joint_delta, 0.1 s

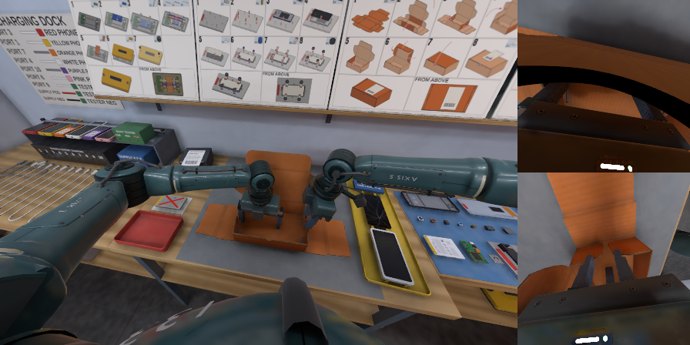R joints 92 31 -106 101 -88 67 -24, 442 -78 70, -1 15 -99, -100 -4 0, 36. L joints 70 25 -88 95 71 -85 69, 441 70 15, 1 0 -100, -2 -100 0, 110. Torso joints 396. Base. Camera 110 16 513, 75 14 -64, 18 -98 0

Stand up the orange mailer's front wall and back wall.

R495506481528436470538497 L497487486483493490502501 T499 B500500500
